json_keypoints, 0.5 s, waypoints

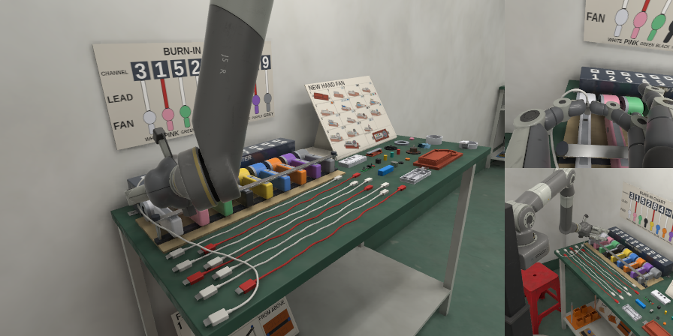R 793 -8 107, 84 -43 -34, -43 -90 6, 5, tips 0 -17 159, 30 94 176, 0 11 160, -30 94 176. Base. Camera 325 423 341, 45 -83 -33, -89 -45 -7
{"arm": {"points": [692.1, 43.4, 148.3, 798.0, 3.3, 106.7, 787.3, -18.8, 108.1], "thumb": [0.0, -16.9, 158.7], "index": [30.3, 94.3, 176.1], "middle": [0.0, 11.0, 160.2], "ring": [-30.3, 93.8, 176.2]}, "base": [0.0, 0.0, 0.000]}

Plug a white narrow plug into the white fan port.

{"arm": {"points": [691.5, 42.7, 144.1, 796.7, 1.4, 102.6, 788.2, -16.6, 103.7], "thumb": [0.0, -12.0, 155.6], "index": [30.3, 94.9, 176.6], "middle": [0.0, 3.9, 156.1], "ring": [-30.3, 93.5, 176.1]}}
